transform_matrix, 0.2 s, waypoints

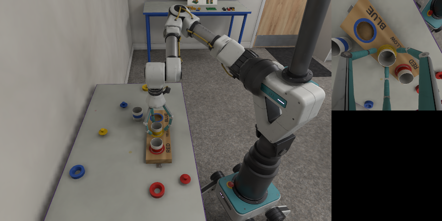R 462 -254 58, 0 0 -100, 0 100 0, 69, tips 0 -41 200, 35 20 200, -35 20 199. Base. Camera 667 403 745, -27 -71 -65, -94 35 0
matrix: -1.000 0.000 0.002 0.462 0.000 1.000 -0.002 -0.254 -0.002 -0.002 -1.000 0.058; gripper: 0.069; thumb: 0.000 -0.041 0.200; index: 0.035 0.020 0.200; middle: -0.035 0.020 0.199
base: 0.000 0.000 0.000

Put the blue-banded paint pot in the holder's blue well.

matrix: -1.000 -0.001 -0.001 0.462 -0.001 1.000 0.001 -0.255 0.001 0.001 -1.000 0.066; index: 0.035 0.021 0.200; middle: -0.036 0.021 0.199
